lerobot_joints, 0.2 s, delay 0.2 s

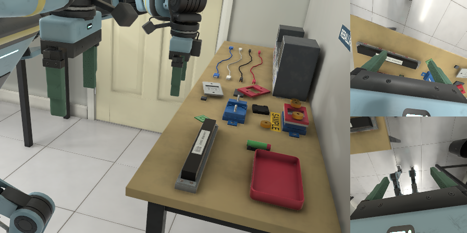R joints 154 36 -86 114 -60 99 -99, 412 -130 235, 0 0 -100, 0 -100 0, 110. L joints 141 41 -90 97 -77 98 -123, 539 208 155, 0 0 -100, 0 100 0, 110. Torso joints 266. Base. Camera 621 -610 446, -9 90 -42, 99 14 9
{"right_j1.pos": 153.8, "right_j2.pos": 36.1, "right_j3.pos": -85.8, "right_j4.pos": 113.8, "right_j5.pos": -60.5, "right_j6.pos": 99.1, "right_j7.pos": -99.0, "right_grip.pos": 100, "left_j1.pos": 140.8, "left_j2.pos": 40.7, "left_j3.pos": -90.4, "left_j4.pos": 97.1, "left_j5.pos": -77.3, "left_j6.pos": 98.0, "left_j7.pos": -122.8, "left_grip.pos": 100, "t1.pos": 266.2, "forward.pos": 0.0, "left.pos": 0.0, "turn_left.pos": 0.0}

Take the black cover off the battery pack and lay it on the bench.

{"right_j1.pos": 153.9, "right_j2.pos": 36.2, "right_j3.pos": -85.7, "right_j4.pos": 114.1, "right_j5.pos": -60.3, "right_j6.pos": 99.1, "right_j7.pos": -98.8, "right_grip.pos": 100, "left_j1.pos": 140.9, "left_j2.pos": 40.9, "left_j3.pos": -90.3, "left_j4.pos": 97.5, "left_j5.pos": -77.3, "left_j6.pos": 98.0, "left_j7.pos": -122.6, "left_grip.pos": 100, "t1.pos": 266.2, "forward.pos": 95.7, "left.pos": 16.7, "turn_left.pos": -4.8}
